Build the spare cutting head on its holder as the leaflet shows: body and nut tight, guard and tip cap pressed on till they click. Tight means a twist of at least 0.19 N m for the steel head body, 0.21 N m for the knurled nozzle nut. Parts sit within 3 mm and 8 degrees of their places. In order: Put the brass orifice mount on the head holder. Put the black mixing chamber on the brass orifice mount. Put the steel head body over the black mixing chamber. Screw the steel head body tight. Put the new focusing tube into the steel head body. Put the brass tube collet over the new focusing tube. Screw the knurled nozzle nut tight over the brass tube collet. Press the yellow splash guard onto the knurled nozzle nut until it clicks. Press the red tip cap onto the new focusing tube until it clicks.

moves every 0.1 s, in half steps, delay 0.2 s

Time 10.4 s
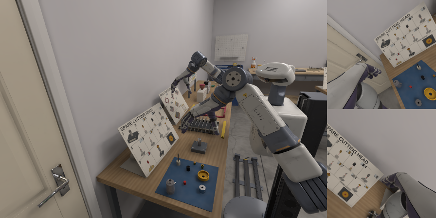C522 R527569495500600500407500537096t515488623i521606624m504606625r487607622l472604602e601557541 L533576381500600500593500463096t515512623i521394624m504394625r487393622l472396602e588584321

hold
R500498500 L500498500
R500492500e500492500 L500492500e500492500
R500482500e500482500 L500482500e500482500
R500474500e500472500 L500474500e500474500
R500466500e500466500 L500466500e500466500
R500458500e500460500 L500458500e500460500
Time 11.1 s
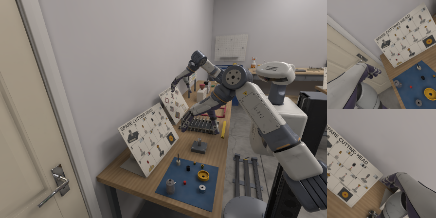C522 R526568495500600500407500537096t515488623i521606624m504606625r487607622l472604602e601555541 L533574381500600500593500463096t515512623i521394624m504394625r487393622l472396602e588582321

R500450500e501454497 L500450500e501452502
R500448500e500454496 L502448499e503448501
R502454499e499456498 L502454499e502454499
R500456500e500456500 L500456500e500456500
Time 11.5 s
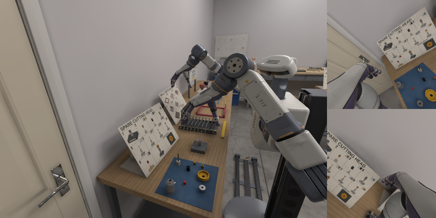C522 R526559495500600500407500537096t515488623i521606624m504606625r487607622l472604602e601547540 L533565381500600500593500463096t515512623i521394624m504394625r487393622l472396602e588574322

R500458500e501458502 L498460501e498458501
R498458501e500458500 L498458501e500458500
R500458500e500458500 L500456500e500458500
R500460500e500458500 L502458499e500460500
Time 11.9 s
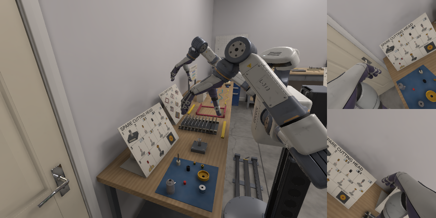C522 R527549495500600500407500537096t515488623i521606624m504606625r487607622l472604602e601537540 L533555381500600500593500463096t515512623i521394624m504394625r487393622l472396602e588564322

R502456499e500456500 L500458500e500458500
R500454500e500456500 L500456500e500456500
R500458500e500458500 L500458500e500456500
R500460500e501460502 L500460500e500460500
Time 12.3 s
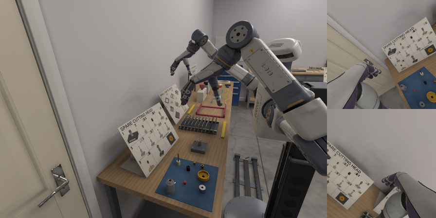C522 R527540495500600500407500537096t515488623i521606624m504606625r487607622l472604602e601528540 L533546381500600500593500463096t515512623i521394624m504394625r487393622l472396602e588555322

R500462500e501460502 L500462500e500462500
R500458500e500458500 L500458500e500458500
R500458500e500458500 L500458500e500458500
R500456500e500458500 L500456500e500456500
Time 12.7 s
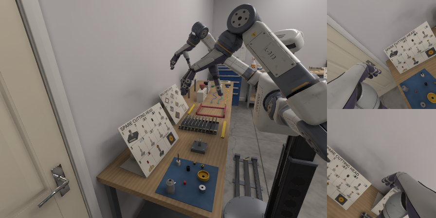C522 R527531495500600500407500537096t515488623i521606624m504606625r487607622l472604602e601519540 L533537381500600500593500463096t515512623i521394624m504394625r487393622l472396602e588546322

R500460500e501460502 L500460500e500460500
R500460500e500458500 L500458500e500458500
R500460500e500458500 L500458500e500458500
R500458500e500458500 L500458500e500458500
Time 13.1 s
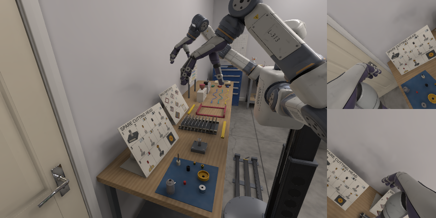C522 R527522495500600500407500537096t515488623i521606624m504606625r487607622l472604602e601510540 L533528381500600500593500463096t515512623i521394624m504394625r487393622l472396602e588537322

R500458500e500458500 L500460500e500460500
R500458500e500458500 L500460500e500460500
R500458500e500458500 L500458500e500458500
R500458500e500460500 L500458500e500458500
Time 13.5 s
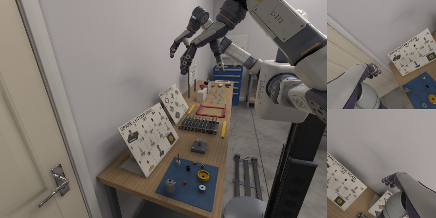C522 R527513495500600500407500537096t515488623i521606624m504606625r487607622l472604602e601502540 L533519381500600500593500463096t515512623i521394624m504394625r487393622l472396602e588528322

R500460500e500460500 L500458500e500458500
R500462500e501460502 L500462500e500460500
R500464500e499460503 L500464500e499464498
R500468500e499462507 L500470500e497470499
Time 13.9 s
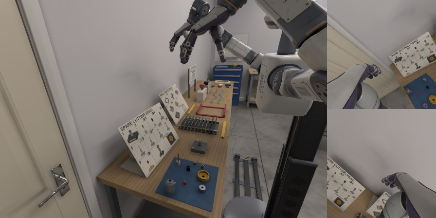C522 R527504495500600500407500537096t515488623i521606624m504606625r487607622l472604602e601493540 L533510381500600500593500463096t515512623i521394624m504394625r487393622l472396602e588519322

R500476500e500472504 L500478500e497476499
R498486501e501486502 L500486500
hold
R500498500
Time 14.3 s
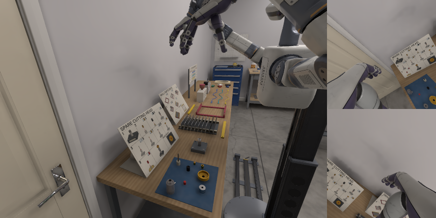C522 R527498495500600500407500537096t515488623i521606624m504606625r487607622l472604602e601485541 L533504381500600500593500463096t515512623i521394624m504394625r487393622l472396602e588513321

hold
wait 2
Li499500500m500508500r500503501
Li497500500m500530494r500525500l501510505
Li495500500m501553474r501555484l504540505
